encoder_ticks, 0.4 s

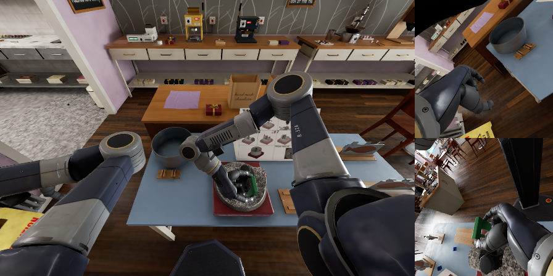R joints 11 100 -121 96 127 -109 -56, 275 -202 234, -3 -92 -39, -91 19 -37, 34, tips 15 14 124, 15 81 125, 6 45 63, -10 43 55, -22 42 51. L joints -8 80 83 110 -47 -116 -109, 402 383 237, 0 0 -100, -94 34 0, 32, tips 15 -15 124, 15 -79 125, 6 -44 74, -10 -40 66, -22 -39 59. Torso joints 626. Base. Camera 111 -17 687, 67 -15 -73, -21 -98 0
2171,3180,667,3140,3488,812,1409,34,15,14,124,15,81,125,6,45,63,-10,43,55,-22,42,51,1957,2960,2997,3295,1509,732,803,32,15,-15,124,15,-79,125,6,-44,74,-10,-40,66,-22,-39,59,626,0,0,2048

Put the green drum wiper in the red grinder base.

2150,3122,622,3086,3438,843,1381,19,16,37,120,17,58,121,6,45,63,-10,43,56,-21,41,51,1957,2960,2997,3296,1508,731,803,32,15,-14,124,15,-79,125,6,-43,75,-10,-41,67,-21,-39,59,625,0,0,2048
